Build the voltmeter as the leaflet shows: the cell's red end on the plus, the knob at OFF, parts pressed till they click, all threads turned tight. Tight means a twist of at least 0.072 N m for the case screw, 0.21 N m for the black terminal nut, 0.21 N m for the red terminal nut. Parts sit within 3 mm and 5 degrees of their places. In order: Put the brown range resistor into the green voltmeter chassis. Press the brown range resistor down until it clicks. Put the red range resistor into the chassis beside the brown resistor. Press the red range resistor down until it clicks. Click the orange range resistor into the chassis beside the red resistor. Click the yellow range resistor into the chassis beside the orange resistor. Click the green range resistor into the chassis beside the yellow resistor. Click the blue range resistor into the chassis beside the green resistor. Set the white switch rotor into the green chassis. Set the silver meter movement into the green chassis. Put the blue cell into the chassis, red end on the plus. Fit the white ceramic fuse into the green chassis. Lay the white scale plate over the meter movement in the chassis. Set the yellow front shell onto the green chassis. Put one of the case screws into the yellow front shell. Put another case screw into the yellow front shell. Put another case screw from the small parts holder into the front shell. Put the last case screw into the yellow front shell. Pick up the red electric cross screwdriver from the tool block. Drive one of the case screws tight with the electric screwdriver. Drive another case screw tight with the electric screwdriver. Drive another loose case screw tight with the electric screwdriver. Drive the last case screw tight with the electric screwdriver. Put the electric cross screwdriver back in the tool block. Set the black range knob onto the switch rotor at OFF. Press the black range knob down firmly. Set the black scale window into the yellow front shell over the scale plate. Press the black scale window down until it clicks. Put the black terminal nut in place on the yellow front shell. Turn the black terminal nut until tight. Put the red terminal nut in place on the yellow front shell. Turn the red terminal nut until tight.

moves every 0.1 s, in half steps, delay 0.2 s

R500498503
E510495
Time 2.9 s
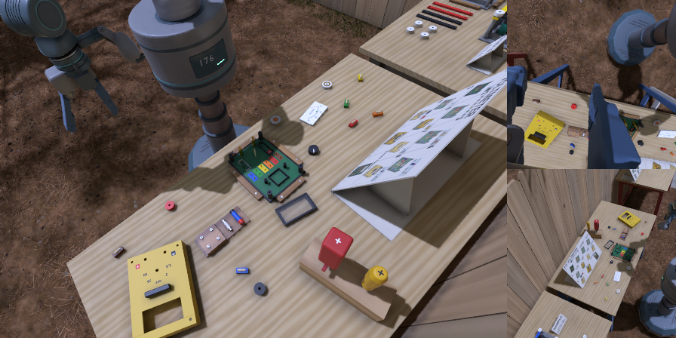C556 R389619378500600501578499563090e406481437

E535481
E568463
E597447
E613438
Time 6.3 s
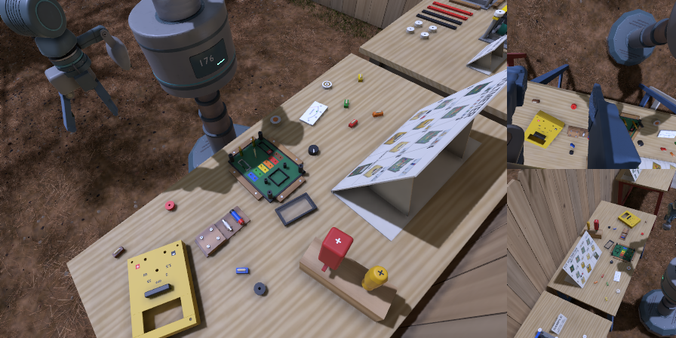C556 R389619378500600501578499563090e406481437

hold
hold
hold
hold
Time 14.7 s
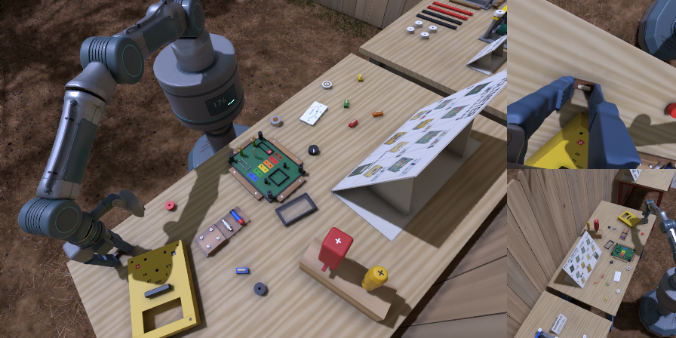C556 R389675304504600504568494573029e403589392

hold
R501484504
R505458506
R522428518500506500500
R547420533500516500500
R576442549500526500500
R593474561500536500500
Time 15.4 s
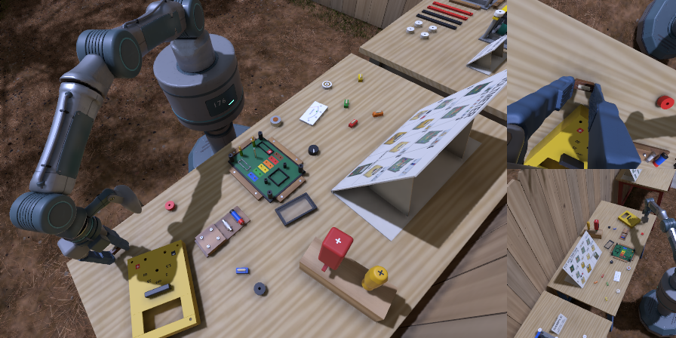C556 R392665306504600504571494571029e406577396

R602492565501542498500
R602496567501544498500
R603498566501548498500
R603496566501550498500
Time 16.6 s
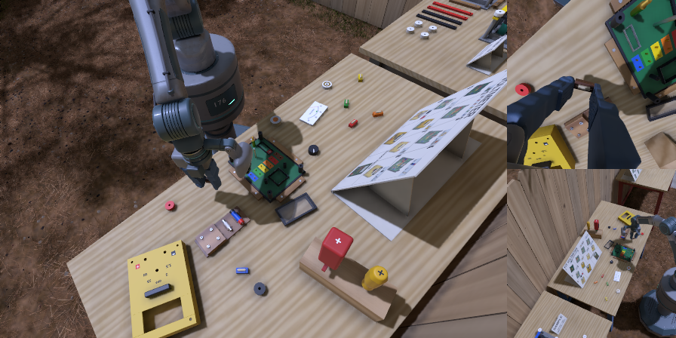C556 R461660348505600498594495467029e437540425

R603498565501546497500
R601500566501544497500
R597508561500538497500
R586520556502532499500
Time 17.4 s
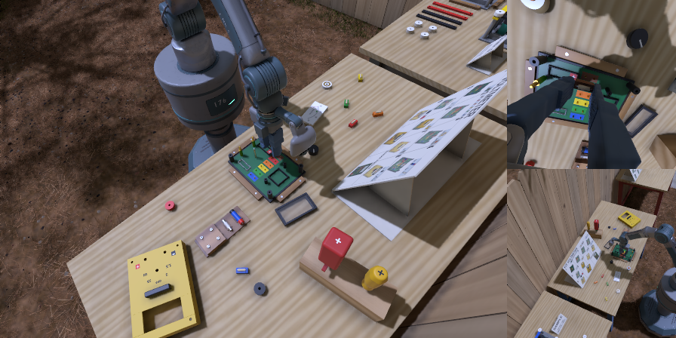C556 R496667370504600496566494425029e455539433

hold
hold
hold
hold
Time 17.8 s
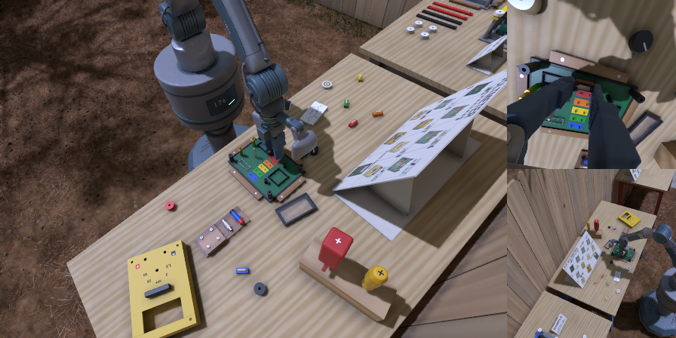C556 R496668370504600496566494425029e455540433

hold
R498498499
hold
hold
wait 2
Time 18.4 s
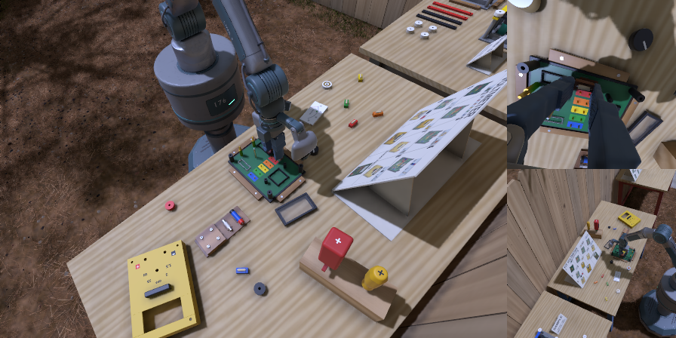C556 R496669370504600496566494425029e455540432

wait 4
R501502496500502500500
R504506490498504499500
R504508493
R501508498
R500508500
R499506502
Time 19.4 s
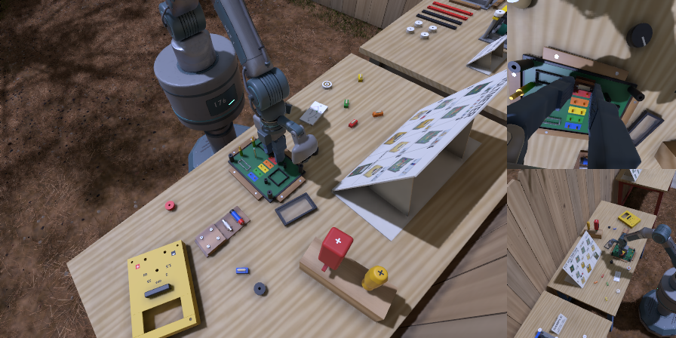C556 R496671368505600495564494424029e456541431

hold
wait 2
R499500502500500500510
R499500502500500500505
hold
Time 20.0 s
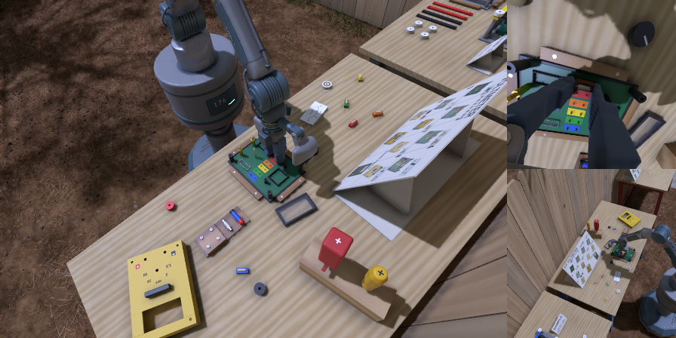C556 R496671368504600496564494424029e457542430

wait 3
R500498503
R502496501
R500490500
R500482500
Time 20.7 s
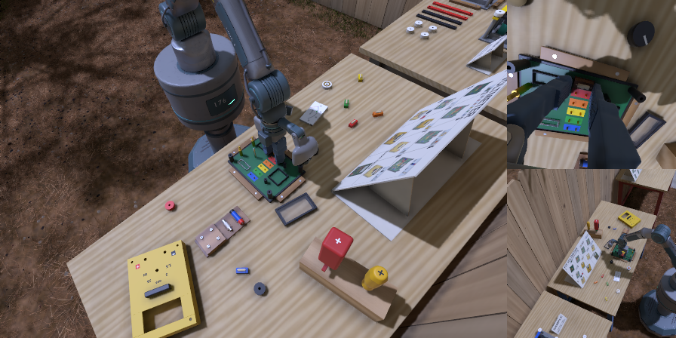C556 R496671368504600496564494424034e457542430

R499480502
R500482503
R499484502
R497486503
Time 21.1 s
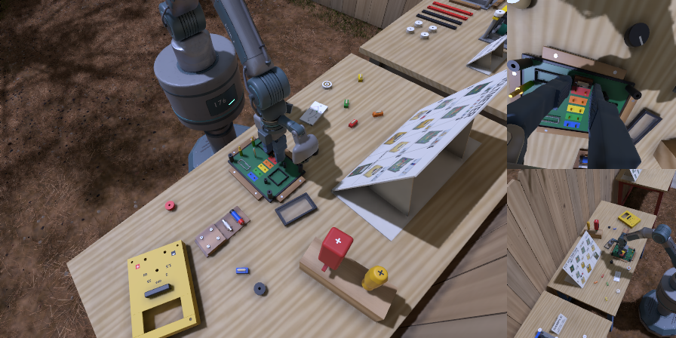C556 R496668368504600496564494424034e456540432

R494488510503498505500
R489488519508498509500
R486494522508498506500
R487502521503500503500
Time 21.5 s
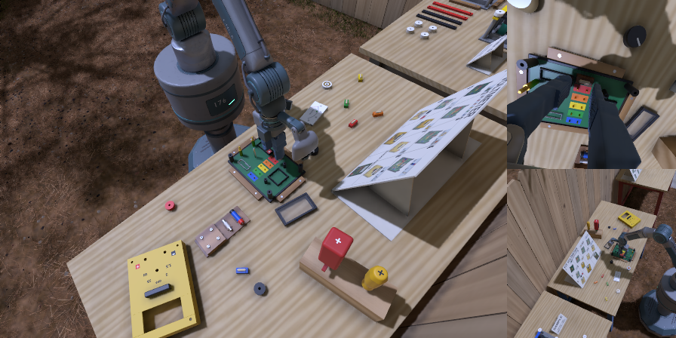C556 R496666369502600497565497424034e455540433

R491508513
R498510506
R499512502
R499512502
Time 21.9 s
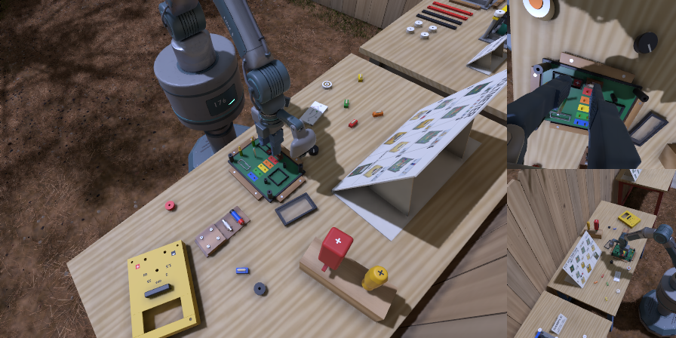C556 R494667372500600500565500424034e455539433

R499514502
R499518502
R499518502
hold
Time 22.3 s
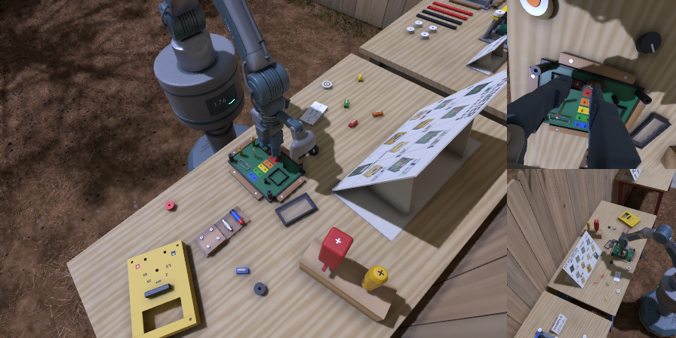C556 R494668372500600499565500424034e456540433

hold
R499508502
R499496502
R503478503500498500500
R512462508498494499500
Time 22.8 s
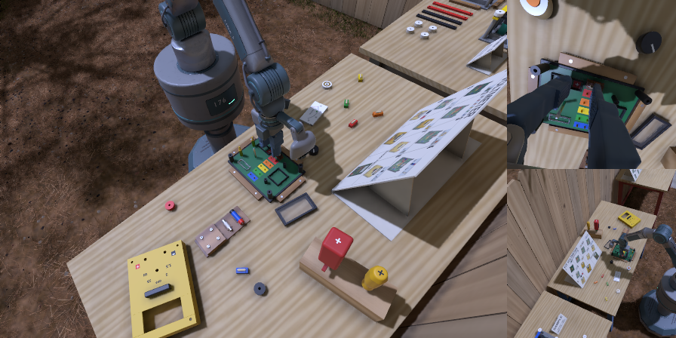C556 R494668372500600500565500424034e456540433

R544466522498478499500
R578484535499462499500
R600498541497450500500
R604502543499442498500
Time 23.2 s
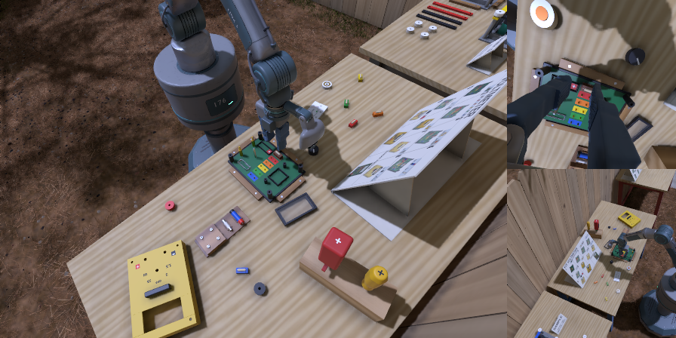C556 R503662376501600499577499436034e458538437

R605502545501436497500
R604502545500432496507
R606504544499430496500
R604504544499432496500
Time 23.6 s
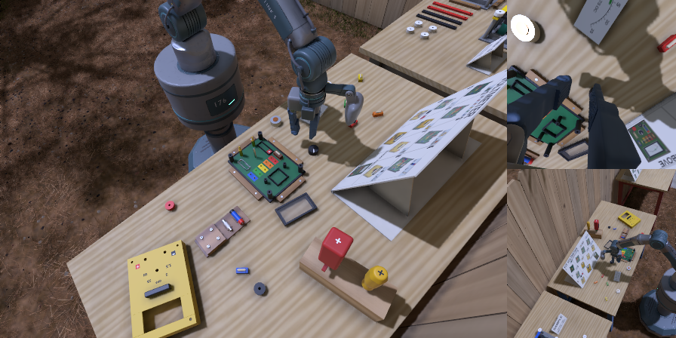C556 R526663385502600499598498478034e470542440

R604502543502434496500
R602502545502436496500
R600504542501442496500
R593506539501452496500
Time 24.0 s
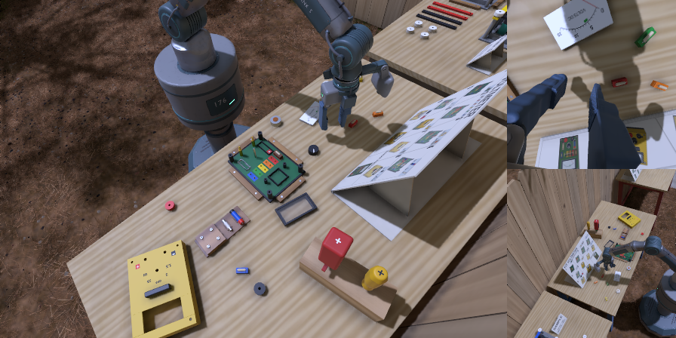C556 R549665395503600501596496529041e482550443

R568508529502466496500
R542512520502480496500
R518506509501490498500
hold
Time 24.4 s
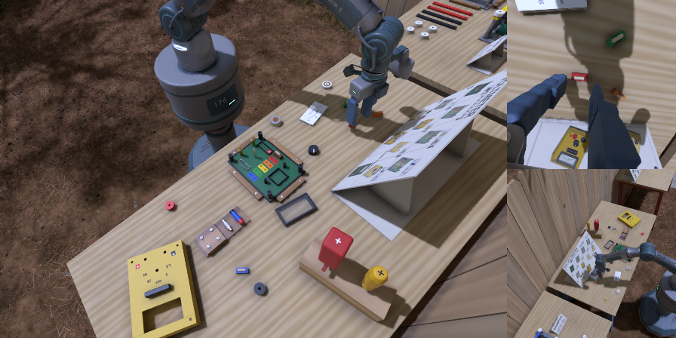C556 R565667402504600503584495554041e491558445

hold
R497498501
hold
hold
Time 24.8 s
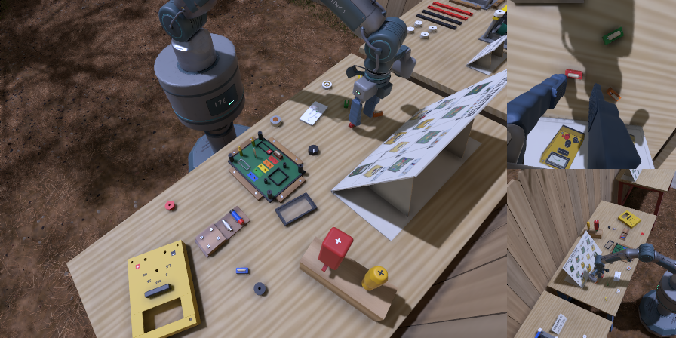C556 R566667402504600503583495556041e491559445

hold
R496496499
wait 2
R497498501
hold
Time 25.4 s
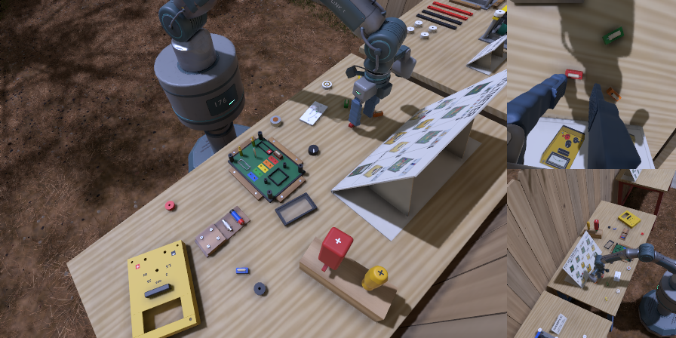C556 R566668402504600503583495555041e491559444

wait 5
R488502499501494498500
R479508498501486498500
R476510496498484499500
R478510496498486499500
R484510498500490500500
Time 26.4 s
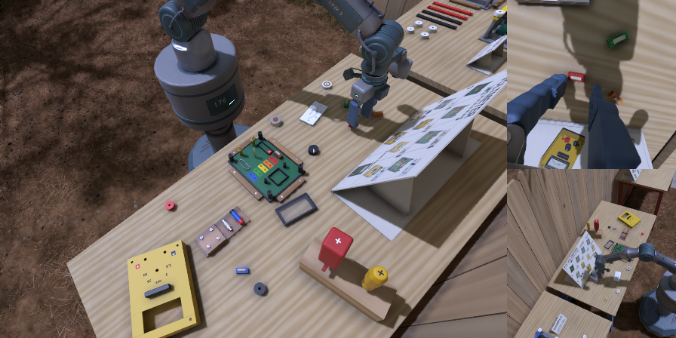C556 R564669401505600504579494561041e490557444

R493510499
R497514500
R499516502
R497514500
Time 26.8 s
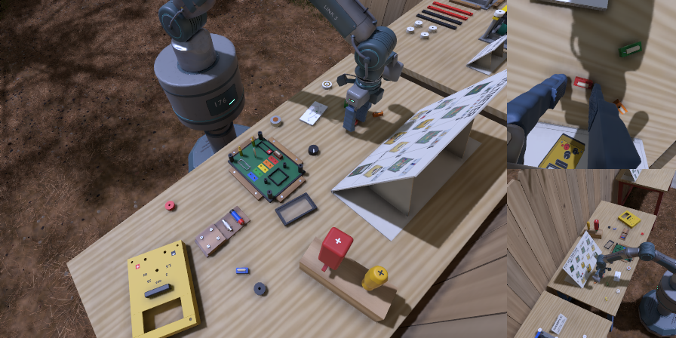C556 R561672401505600504575494565041e490558443

R497510500
R497504500
R497504500500500500477
hold
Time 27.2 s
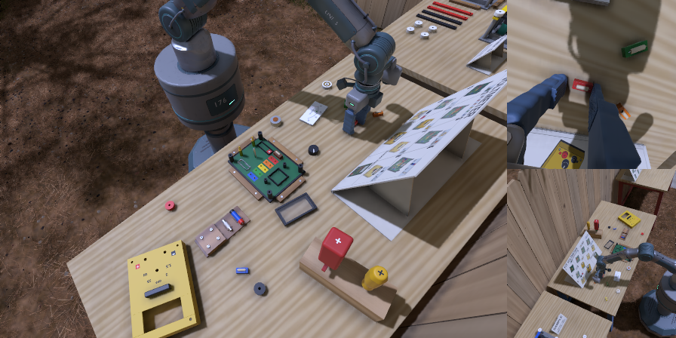C556 R561675401505600504575494565041e491559443

hold
hold
hold
hold
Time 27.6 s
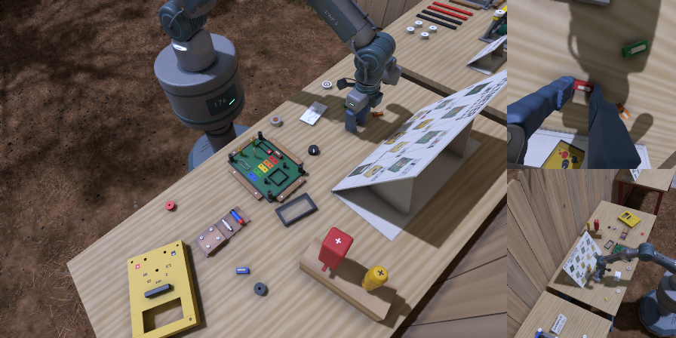C556 R561675401504600504575494565029e491559442

R497482500
R496454499498502499500
R484422494498506499500
R466408487500516500500
R437428469502534501500
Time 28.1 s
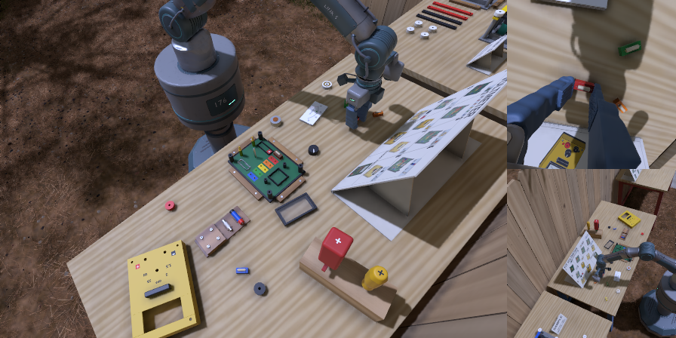C556 R559663400505600503578494563029e487554444

R410460454502552501500
R395484445501564498500
R392492444500570500500
R392496444499576502500
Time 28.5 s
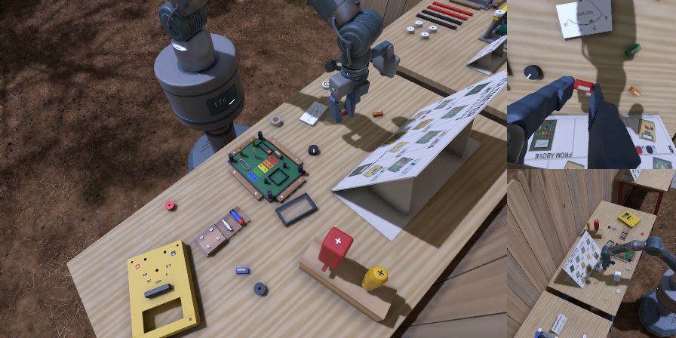C556 R543656391507600502594493532029e475544443

R393498445500578502500
R392498446500578500500
R391498446500576500500
R392498444499572502500
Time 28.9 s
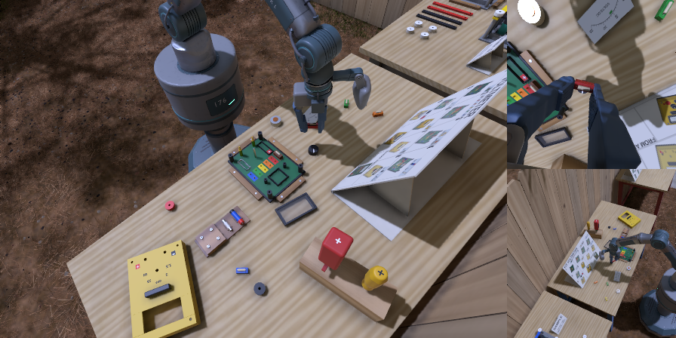C556 R517656377507600498594493467029e463539440

R396504445499566503500
R408526453498554501500
R427548463498540501500
R458556479499522501500
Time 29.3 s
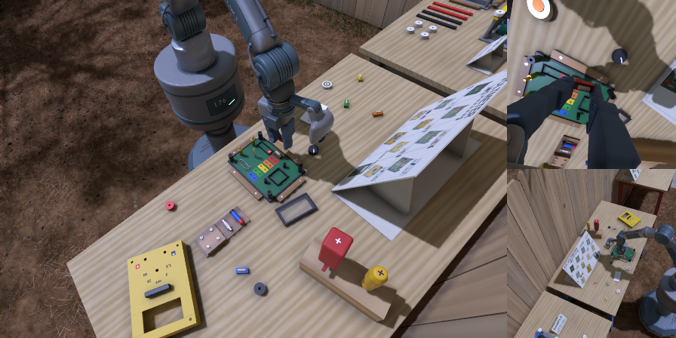C556 R496660366505600496570493428029e454537435

R486550495
R500528503
R502508504
hold
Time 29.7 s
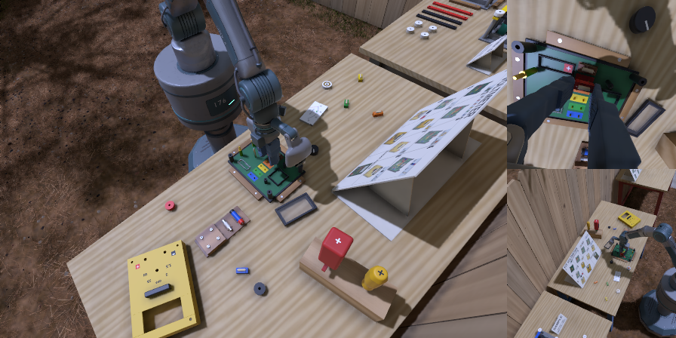C556 R492669364504600495565494424029e454541430

hold
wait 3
R502498501
hold
hold
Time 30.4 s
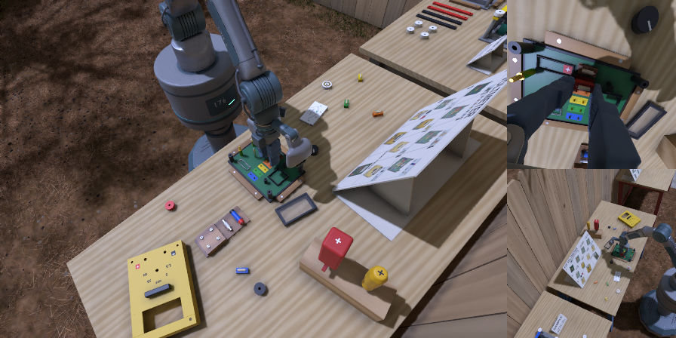C556 R492669364504600495565493425029e454541430

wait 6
R499500504
R499502504502500501500
R500506503
R499508502
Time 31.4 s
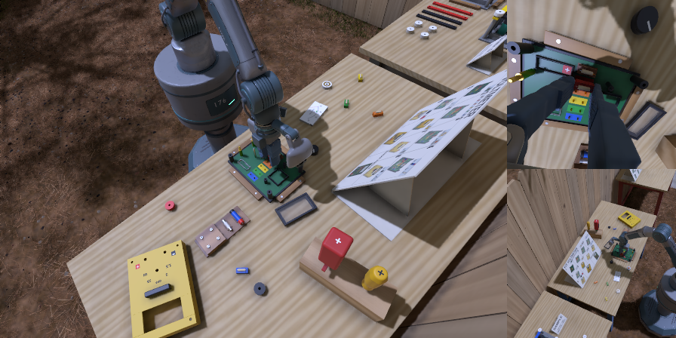C556 R492669365504600495565494425029e454541430

R499508502
R499506502
R500504503
hold
